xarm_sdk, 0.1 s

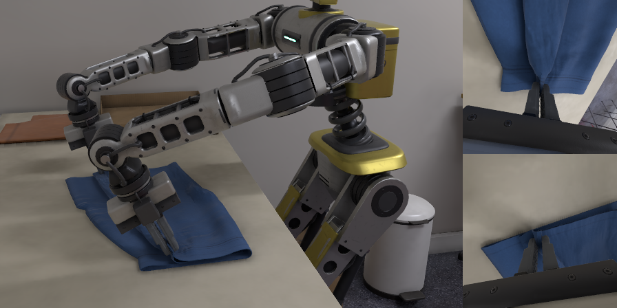R 552 -71 812, -25 -1 -97, -97 -5 25, 10. L 458 352 816, -42 -1 -91, -91 -2 42, 5. Base. Camera 568 1192 1291, -24 -91 -34, -97 26 0
right.set_servo_cartesian([551.8, -71.1, 812.1, 165.3, 0.2, -87.1])
right.set_gripper_position(75)
left.set_servo_cartesian([457.9, 351.7, 816.4, 155.4, 0.0, -89.0])
left.set_gripper_position(35)
base.move(0.0, 0.0, 0.0)

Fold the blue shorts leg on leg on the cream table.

right.set_servo_cartesian([552.4, -70.8, 811.2, 165.3, 0.2, -87.1])
right.set_gripper_position(52)
left.set_servo_cartesian([457.9, 351.8, 816.2, 155.4, 0.0, -89.0])
left.set_gripper_position(27)
base.move(0.2, 0.0, 0.0)
